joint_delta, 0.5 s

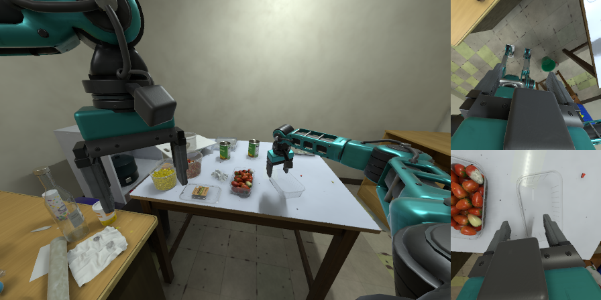R joints 69 76 -70 76 -109 80 -156, 466 -586 105, 16 -24 -96, -41 -90 16, 71. L joints 120 4 -85 89 -60 97 -92, 341 -63 332, 0 0 -100, 0 -100 0, 94. Torso joints 173. Camera 116 -53 481, 75 -52 -41, -57 -82 0

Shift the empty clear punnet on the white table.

R457483484476496441514460
